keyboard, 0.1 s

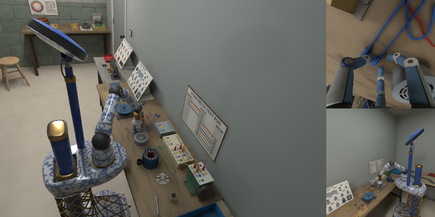R -86 1285 1377, 0 100 1, 55 1 -84, 31, tips 0 -24 146, 20 12 146, -20 12 146. Base. Camera 1302, 7 59 80, 99 -11 0

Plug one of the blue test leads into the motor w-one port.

> a1 f4 z3
